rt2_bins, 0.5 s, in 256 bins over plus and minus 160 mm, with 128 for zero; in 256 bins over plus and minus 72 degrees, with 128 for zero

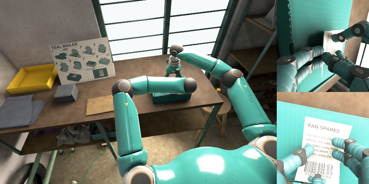R 635 -72 913, 4 1 -100, 18 -98 0, 29, tips 0 -23 145, 12 23 146, -12 23 145. L 576 -69 924, 70 -3 -71, 71 -4 70, 0, tips 0 6 145, 12 -6 147, -12 -7 146. Base. Camera -22 212 1562, 69 -7 -72, -17 -98 -7

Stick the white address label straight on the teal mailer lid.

0 128 128 128 128 128 128 219 128 128 128 128 128 128 128 128 128 132 127 132 128 128 128 250 128 141 132 128 116 132 128 118 131 128 128 128
